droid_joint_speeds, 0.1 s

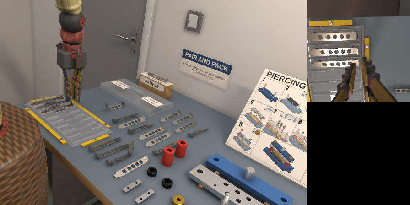R joints -27 5 39 110 0 24 116, 420 195 47, 3 1 -100, 100 2 3, 13. Torso joints 243. Base. Camera -69 -593 485, 70 57 -42, 68 -72 16

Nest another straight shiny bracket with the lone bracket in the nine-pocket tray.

[0.16, -0.16, -0.10, 0.06, 0.09, 0.19, -1.22, 0.90, 0.000, 0.000, 0.000, 0.00]
